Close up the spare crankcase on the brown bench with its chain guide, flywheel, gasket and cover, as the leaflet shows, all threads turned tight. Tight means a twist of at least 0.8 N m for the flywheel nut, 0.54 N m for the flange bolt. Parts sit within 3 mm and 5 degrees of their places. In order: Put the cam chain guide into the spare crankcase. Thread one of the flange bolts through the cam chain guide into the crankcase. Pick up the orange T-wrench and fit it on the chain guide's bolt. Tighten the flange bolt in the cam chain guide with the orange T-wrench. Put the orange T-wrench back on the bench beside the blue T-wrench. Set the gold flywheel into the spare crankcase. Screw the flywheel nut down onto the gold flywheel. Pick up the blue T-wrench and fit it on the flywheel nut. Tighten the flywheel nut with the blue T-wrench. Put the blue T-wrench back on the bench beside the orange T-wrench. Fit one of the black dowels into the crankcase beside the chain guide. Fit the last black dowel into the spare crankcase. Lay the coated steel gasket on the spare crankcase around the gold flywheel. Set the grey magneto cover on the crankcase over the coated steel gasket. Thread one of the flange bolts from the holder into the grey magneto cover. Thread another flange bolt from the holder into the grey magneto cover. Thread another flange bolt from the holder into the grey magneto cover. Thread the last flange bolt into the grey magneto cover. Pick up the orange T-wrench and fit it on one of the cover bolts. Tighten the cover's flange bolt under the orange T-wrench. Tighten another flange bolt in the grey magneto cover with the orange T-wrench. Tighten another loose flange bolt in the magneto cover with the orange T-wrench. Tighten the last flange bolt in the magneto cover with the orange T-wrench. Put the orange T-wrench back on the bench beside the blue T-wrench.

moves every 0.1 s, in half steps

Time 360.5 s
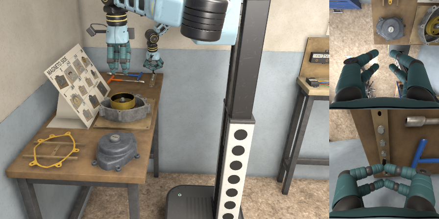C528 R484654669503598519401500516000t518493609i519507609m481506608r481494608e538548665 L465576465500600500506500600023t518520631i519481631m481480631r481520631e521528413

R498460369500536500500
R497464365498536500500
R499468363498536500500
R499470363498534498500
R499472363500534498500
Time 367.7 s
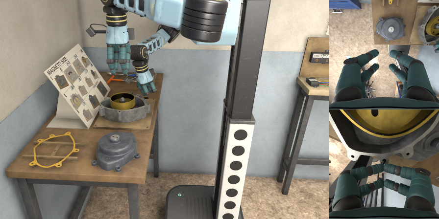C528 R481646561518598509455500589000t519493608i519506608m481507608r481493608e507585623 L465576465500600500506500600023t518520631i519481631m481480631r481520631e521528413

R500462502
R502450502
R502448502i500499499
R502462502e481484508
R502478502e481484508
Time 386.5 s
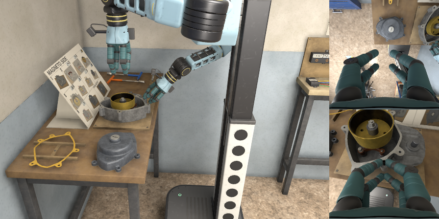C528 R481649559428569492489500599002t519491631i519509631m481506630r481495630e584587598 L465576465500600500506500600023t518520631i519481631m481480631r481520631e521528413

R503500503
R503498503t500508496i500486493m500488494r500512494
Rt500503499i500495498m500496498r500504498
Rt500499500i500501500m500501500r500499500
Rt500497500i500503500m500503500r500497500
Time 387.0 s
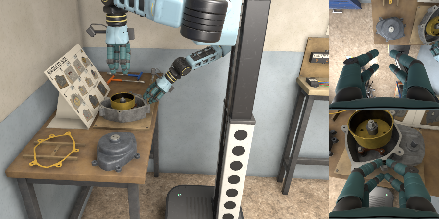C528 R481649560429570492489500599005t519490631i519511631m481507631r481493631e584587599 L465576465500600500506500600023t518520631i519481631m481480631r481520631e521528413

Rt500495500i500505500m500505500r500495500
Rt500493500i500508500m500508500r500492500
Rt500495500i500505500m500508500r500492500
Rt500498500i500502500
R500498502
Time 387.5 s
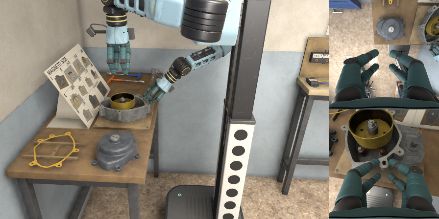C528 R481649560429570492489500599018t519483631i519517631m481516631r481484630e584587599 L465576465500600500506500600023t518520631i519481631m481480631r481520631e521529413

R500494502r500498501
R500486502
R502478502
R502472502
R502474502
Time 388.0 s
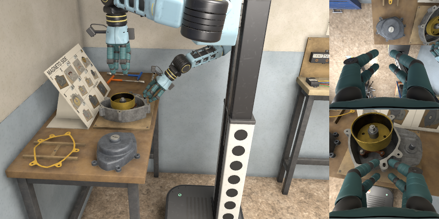C528 R481645560429570492489500599017t519483631i519517631m481516631r481483631e585586599 L465576465500600500506500600023t518520631i519481631m481480631r481520631e521529413

R500484502
R500492502
hold
hold
hold
R505486503
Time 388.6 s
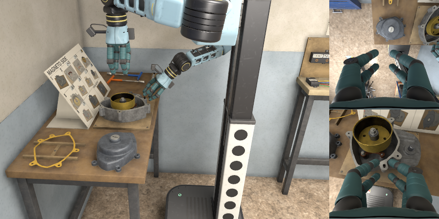C528 R481644560429570492489500599017t519483631i519517631m481516631r481483631e585586599 L465576465500600500506500600023t518520631i519481631m481480631r481520631e521529413

R503472505502498500500
R489464523505490495500
R469464546512482489500
R447474577519468482500e417538608
R432484603525456474500e386534633
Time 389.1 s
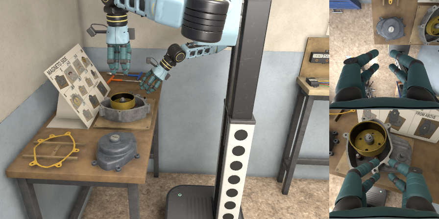C528 R477638566433574490480495598017t519483631i519517631m481516631r481483631e580589608 L465576464500600500506500600023t518520631i519481631m481480631r481520631e521528413

R428494628530446469500e369514651
R434498647534442466500e371488649
R446502659534442466500e385462641
R460504664534444468500e405442627
R474506665532448468500
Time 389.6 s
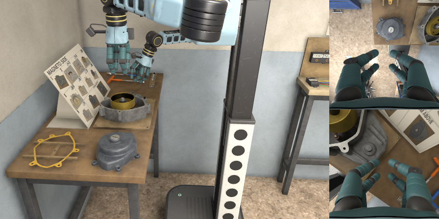C528 R464639599460591488437482576017t519483631i519517631m481517631r481483631e555586639 L465576465500600500506500600023t518520631i519481631m481480631r481520631e521529413

R487510667532450470500
R500512668531450471500
R507514666529452471500
R518514666529454471500
R525514664529454473500
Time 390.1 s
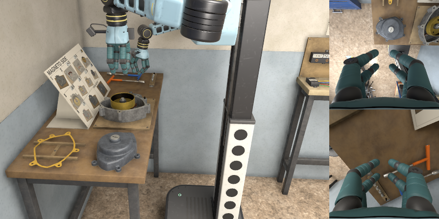C528 R465642635483599499412485544017t519483631i519517631m481517631r481483631e546571655 L465576465500600500506500600023t518520631i519481631m481480631r481520631e521529413

R533514663527456474500
R537514660527458476500
R541512651526460476500
R542512638524464478500
R543510622519470482500
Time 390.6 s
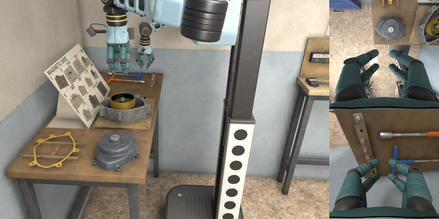C528 R472645668498599514401496514017t519483631i519517631m481517631r481483631e544560661 L465576465500600500506500600023t518520631i519481631m481480631r481520631e521529413

R538508600515478486500
R529506565
R515502532505494497500
hold
hold
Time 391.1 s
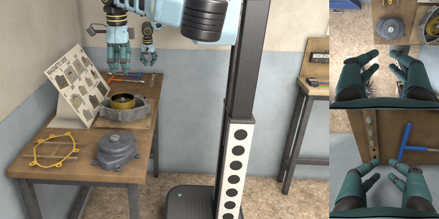C528 R476646679501598519400500506017t519483631i519517631m481517631r481483631e544557662 L465576465500600500506500600023t518520631i519481631m481480631r481520631e521529413

hold
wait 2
R503500497
R503500495
hold
hold
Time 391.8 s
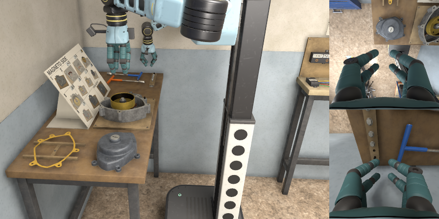C528 R477646678501598519400500506017t519483631i519517631m481517631r481483631e544557662 L465576465500600500506500600023t518520631i519481631m481480631r481520631e521529413

R502498498
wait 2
Rm500501501
Rt500493502i500507502m500507503r500493502
Rt500477504i500523504m500523505r500477504
Rt500464502i500539502m500539502r500461502
Rt500462499i500541499m500542498r500459498
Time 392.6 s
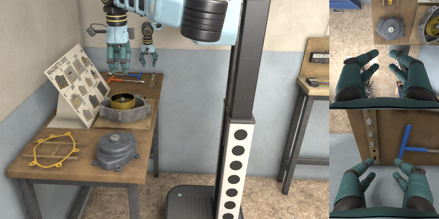C528 R476646678501598519400500506043t519469635i519529634m481529635r481471635e544557662 L465576465500600500506500600023t518520631i519481631m481480631r481520631e521529413

Rt500471496i500531496r500470496
hold
Rt500494498
Rm500503499
Rt500506499i500495499m500496499r500505499
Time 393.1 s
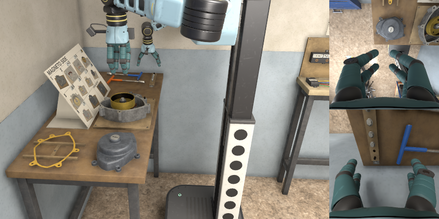C528 R476646678501598519400500506111t519434631i519566631m481565632r481435632e544557662 L465576465500600500506500600023t518520631i519481631m481480631r481520631e521529413

R504502499t500512500i500488500m500489500r500511500
R506504499t500511500i500488500
R508506498t500511500i500488500m500490500r500510500
R508508500t500511500i500489500m500490499r500510499
R510508500t500511496i500489496m500490499r500510499
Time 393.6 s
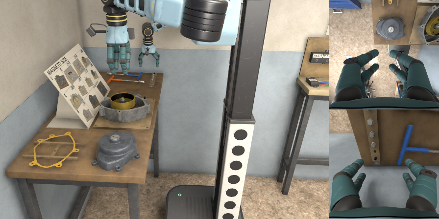C528 R477647678502598519400500506083t519451631i519550631m481551632r481449632e544557662 L465576465500600500506500600023t518520631i519481631m481480631r481520631e521529413

R510508500t500511489i500489490m500490495r500510494
R510508500t500517482i500485484m500488487r500512487
R511508502t500514484i500485484m500483482r500516482
R511510504t500511489i500488488m500486485r500514485
R511510504t500508494i500491491m500490489r500510489
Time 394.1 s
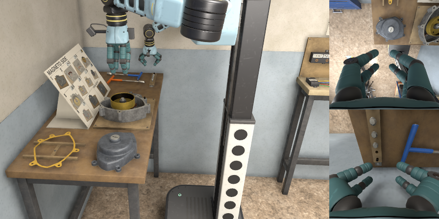C528 R479649679501598519400500506041t519472612i519530614m481531616r481469616e545558662 L465576465500600500506500600023t518520631i519481631m481480631r481520631e521529413

R511510504t500509497i500492495m500492493r500509493
R513510505t500510499i500491497m500492496r500508496
R512508508t500506500i500490499m500491498r500509498
R512508508t500505500i500494499r500506499
R512506508i500495499m500494499r500505499
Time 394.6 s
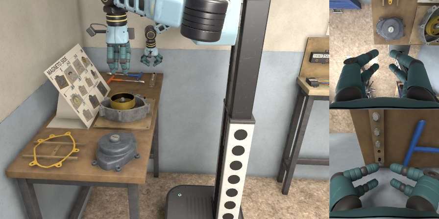C528 R481651680501598519400500506017t519484610i519517609m481519610r481481609e546558662 L465576465500600500506500600023t518520631i519481631m481480631r481520631e521529413

R512506508t500501499i500499499m500499499r500501499
R510506508t500503498i500496498m500496498r500504498
R508506509t500501500i500498500m500497500r500503500
R508506509t500502499i500498499m500497499r500503499
R508504509t500499501i500500501m500499501r500501501
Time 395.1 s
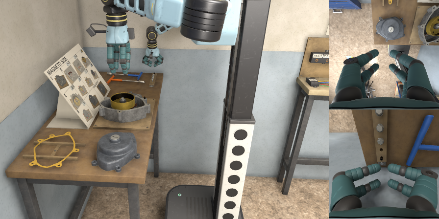C528 R483653682501598519400500506011t519487609i519514608m481515608r481485608e546558662 L465576465500600500506500600023t518520631i519481631m481480631r481520631e521529413

R508504509
R508504509
R508504507
R508504507
R508504507
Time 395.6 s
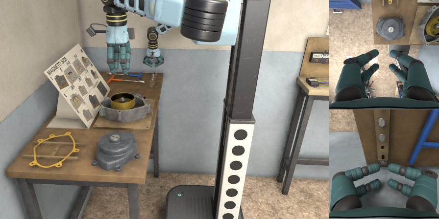C528 R484654684501598519400500506012t519486609i519514609m481514609r481485609e546558662 L465576465500600500506500600023t518520631i519481631m481480631r481520631e521529413

R506504507
R506504507
R503504505
R505504505
R503504505
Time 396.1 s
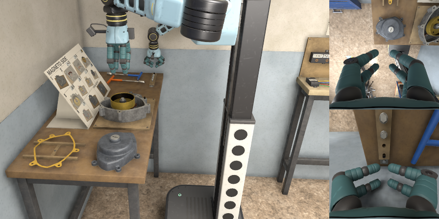C528 R485655685502598519400500506012t519486609i519514609m481514609r481485609e546559662 L465576465500600500506500600023t518520631i519481631m481480631r481520631e521529413

R503504503
R503504503
R502504502
R502504502
R502504502
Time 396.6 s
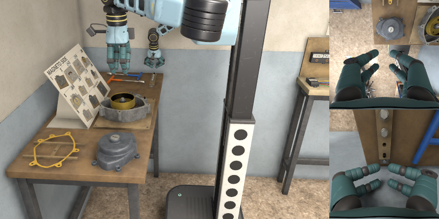C528 R485657686501598519400500506012t519486609i519514609m481514609r481485609e546560661 L465576465500600500506500600023t518520631i519481631m481480631r481520631e521529413

hold
R504502499
hold
hold
hold
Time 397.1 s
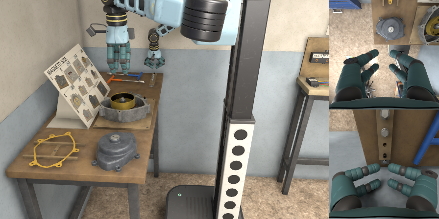C528 R485657686501598519400500506012t519486609i519514609m481514609r481485609e546560661 L465576465500600500506500600023t518520631i519481631m481480631r481520631e521529413

R500514498
R500530498
R499538496
R501538496
R502530498
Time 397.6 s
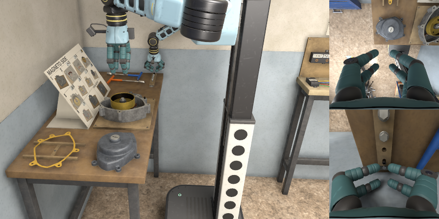C528 R485664686502598519400500506012t519486609i519514609m481514609r481485609e545565658 L465576465500600500506500600023t518520631i519481631m481480631r481520631e521529413

R502524500
R502516500
R502510500
R502506498
R502506498
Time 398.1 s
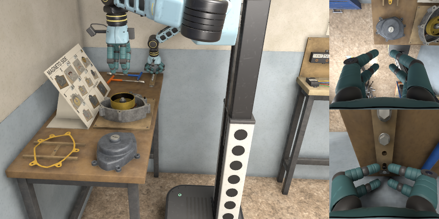C528 R485666686501598519400500506012t519486609i519514609m481514609r481485609e544568657 L465576465500600500506500600023t518520631i519481631m481480631r481520631e521529413

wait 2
Rt500499501
R502504500i500501501
hold
Ri500501502
R502502500t500499502
R502498500
R500496500
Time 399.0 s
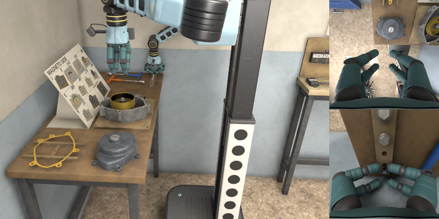C528 R485666686501598519400500506011t519486609i519514609m481514609r481485609e544568657 L465576465500600500506500600023t518520631i519481631m481480631r481520631e521529413

R500492500
R500492500t500498501
Rt500499500
Rt500500499i500500499
Rt500501499
hold
R502498500
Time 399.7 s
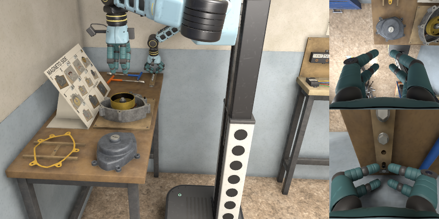C528 R485665686501598519400500506013t519485609i519514609m481514609r481485609e544567657 L465576465500600500506500600023t518520631i519481631m481480631r481520631e521529413

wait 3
Rt500505500i500495500m500495500r500505500
hold
Rt500505500i500495500m500495500r500505500
Rt500505500i500495500m500495500r500505500
Rt500505500i500495500m500495500r500505500
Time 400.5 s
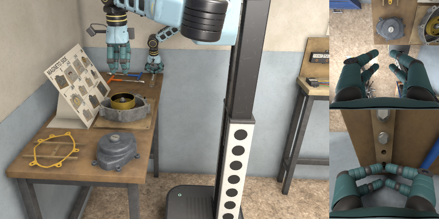C528 R485665686501598519400500506003t519490609i519510609m481510609r481490609e544567657 L465576465500600500506500600023t518520631i519481631m481480631r481520631e521529413

Rt500499500i500501500m500495500r500505500
Rt500501499i500499499m500499499r500501500
Rt500503498i500496497m500498497r500502498
Rt500503498i500495497m500497497r500502497
Rt500503498i500495497r500503497
